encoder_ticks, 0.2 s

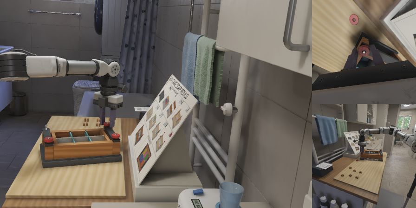R joints 56 106 -93 95 -74 85 164, 767 -69 113, 0 0 -100, 82 -58 0, 36. Torso joints 617. Camera 760 -1424 552, 14 96 -25, 99 -13 7
2682,3255,988,3134,1201,3020,3914,36,617

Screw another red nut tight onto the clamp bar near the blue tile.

2682,3256,987,3134,1202,3020,3920,41,617
